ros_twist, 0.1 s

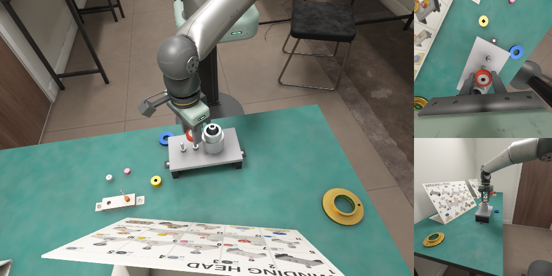R 642 -110 133, 0 0 -100, -87 -49 0, 38. Base. Camera 1053 -98 643, -61 4 -80, 14 99 -6

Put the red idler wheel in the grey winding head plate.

twist: {linear: {x: 0.002, y: -0.008, z: -0.027}, angular: {x: 0.00, y: 0.00, z: 0.00}}
gripper: {position: 0.028}
cmd_vel: {linear: {x: 0.000, y: 0.000}, angular: {z: 0.00}}
